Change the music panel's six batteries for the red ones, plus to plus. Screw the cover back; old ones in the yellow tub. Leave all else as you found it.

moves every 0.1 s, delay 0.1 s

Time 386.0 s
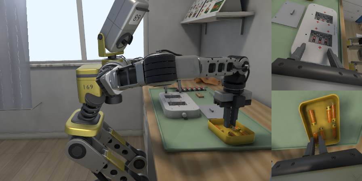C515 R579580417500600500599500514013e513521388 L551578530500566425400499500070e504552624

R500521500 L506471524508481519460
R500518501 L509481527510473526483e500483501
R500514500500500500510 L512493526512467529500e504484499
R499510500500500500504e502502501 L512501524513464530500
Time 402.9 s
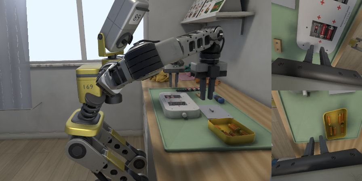C515 R559555425500600500599500514017e502515384 L552571532500600500400500499020e532531600

L540500552501498500500
L540501551500497500500
L540501551e489500512
L539501551501498499500
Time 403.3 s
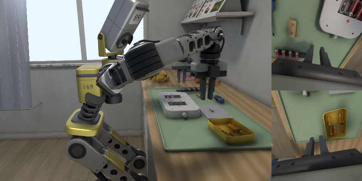C515 R559555425500600500599500514017e502515384 L569571555499600499400499495020e525534609

L537504548501498499500
L533511543
L522519527
L510522510501499499500
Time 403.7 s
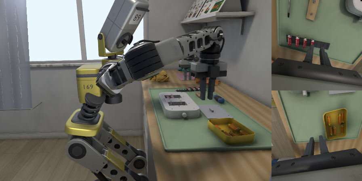C515 R559555425500600500599500514017e502515384 L584573577499600499400499493020e523535611

L503515501
hold
L500501500500500500500
hold
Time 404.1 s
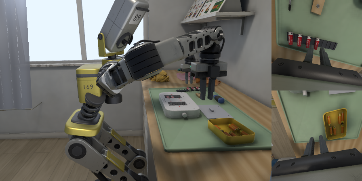C515 R559555425500600500599500514017e502515384 L586579580500600500400500492020e523537611

hold
hold
L500508499
L500516499
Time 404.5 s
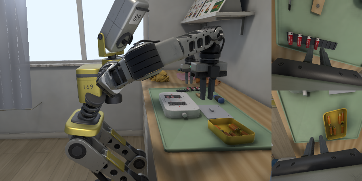C515 R559555425500600500599500514017e502515384 L586580580500600500400500492020e523537611

L500519500500499500500
L501516500
L500513500
L500510500
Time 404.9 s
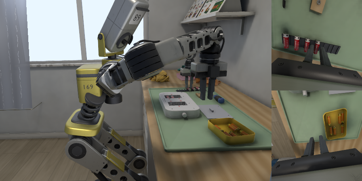C515 R559555425500600500599500514017e502515384 L586587579500600500400500491020e523540612

L500506500
L500502500500500500480
hold
hold
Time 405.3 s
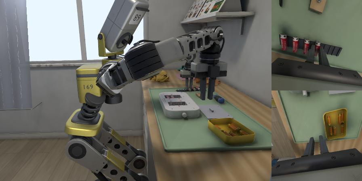C515 R559555425500600500599500514017e502515384 L586589580500600500400500491013e522541612

hold
L500498500
L500489500
L500478499
L499467497e502484497
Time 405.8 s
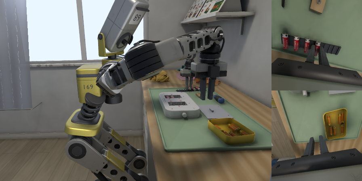C515 R559555425500600500599500514017e502515384 L586585579500600500400500491013e523540612

L495462491500501500500
L486471475500502500500
L477484458
L472494449500502500500
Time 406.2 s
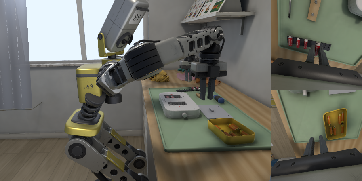C515 R559555425500600500599500514017e502515384 L582573572500600500400500493013e523535611

L470498447500503501500e509496489
L469501446500503501500e512496485
L469500446e515496480
L470500446499502500500e516496477
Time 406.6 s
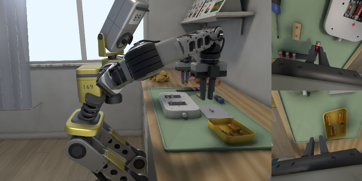C515 R559555425500600500599500514017e502515384 L570572548500600501400500497013e528533606

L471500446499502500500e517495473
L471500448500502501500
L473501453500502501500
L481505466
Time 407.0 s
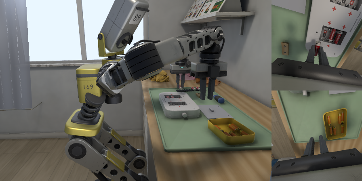C515 R559555425500600500599500514017e502515384 L558572525500600501400500499013e536531594

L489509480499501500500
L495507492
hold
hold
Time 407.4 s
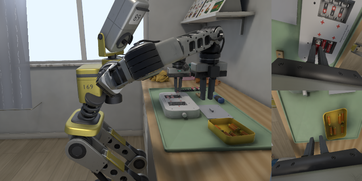C515 R559555425500600500599500514017e502515384 L554575517500600500400500501000e539532587

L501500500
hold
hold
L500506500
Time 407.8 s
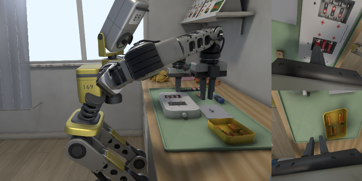C515 R559555425500600500599500514017e502515384 L554575517500600500400500501000e539532587

L500512500
L500513500
L500511500
L500509500
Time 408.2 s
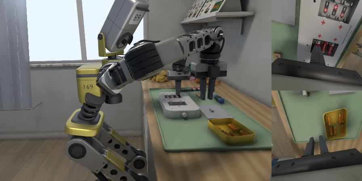C515 R559555425500600500599500514017e502515384 L554580517500600500400500501000e540535587

L500508500
L500508500
L500511501
L500512501
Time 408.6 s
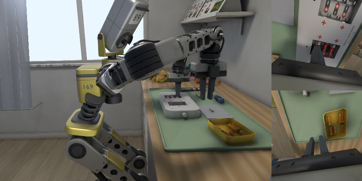C515 R559555425500600500599500514017e502515384 L554582517500600500400500501000e540536587

L500512501
L500512501
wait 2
L500503501
L500494501
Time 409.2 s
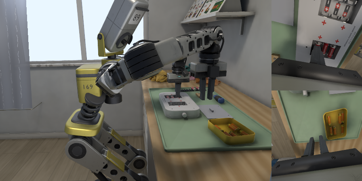C515 R559555425500600500599500514017e502515384 L554582517501600499400501501000e540536587

L500484501
L501476503500500500520
L510477515
L521482530500499500500
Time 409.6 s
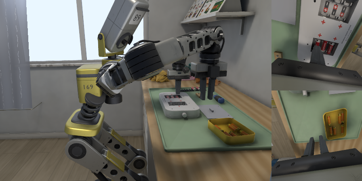C515 R559555425500600500599500514017e502515384 L554576517500600500400500501008e539533587

L529489542e486496528
L533496548500498500500
L535500551500498500500
L535501551500498500500
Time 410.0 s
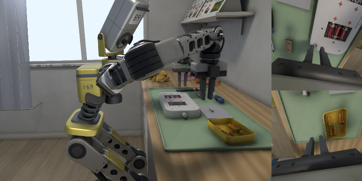C515 R559555425500600500599500514017e502515384 L565571534500600500400500499020e534532597

L535500550500497500500
L535500550501497499500
L535500551501498499500
L534501550500498500500e495497505
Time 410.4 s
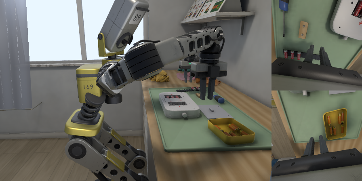C515 R559555425500600500599500514017e502515384 L580571557500600500400500495020e529534605

L532506547500498500500
L528511540501498499500
L518519524
L508522509
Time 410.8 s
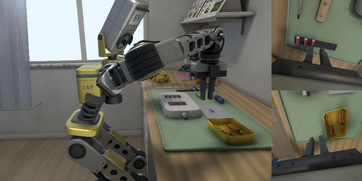C515 R559555425500600500599500514017e502515384 L592573578499600499400499492020e528534606

L502514501
hold
hold
hold
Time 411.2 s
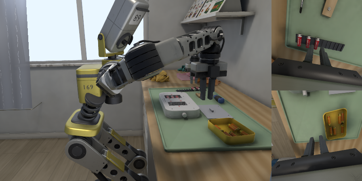C515 R559555425500600500599500514017e502515384 L594579580500600500400500492020e528537606

hold
L500508500
L501517500
L501520500
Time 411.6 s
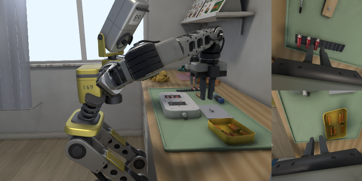C515 R559555425500600500599500514017e502515384 L594582580500600500400500492020e528537606

L500517500
L499513500
L500510500
L500506500
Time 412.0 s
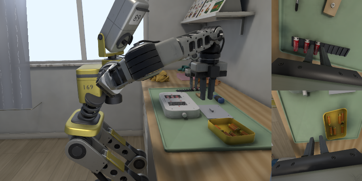C515 R559555425500600500599500514017e502515384 L594588580500600500400500492020e528541606

L500502500500500500480
hold
hold
hold
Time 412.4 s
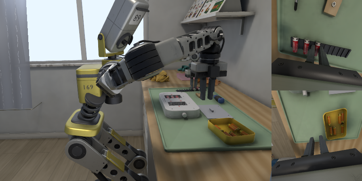C515 R559555425500600500599500514017e502515384 L594589580500600500400500492013e528541607

L500498500
L500489500
L500477499
L498465495e501483497
L494460488e500480497
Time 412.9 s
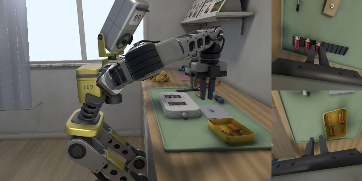C515 R559555425500600500599500514017e502515384 L595584580500600500400500492013e528539606

L484471471500501500500
L474486454
L470496446500502501500
L469499443
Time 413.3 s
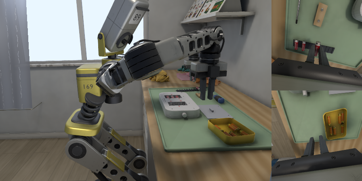C515 R559555425500600500599500514017e502515384 L588572568501600500400501493013e528534605

L468501443500502501500e510497485
L468501443e511495482
L469500443499502500500
L469500443499502500500
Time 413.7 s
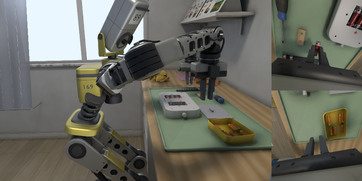C515 R559555425500600500599500514017e502515384 L574572540500600501400500496013e535533596

L468500444
L469500444500502501500
L469500443e513493459
L469500443499502500500
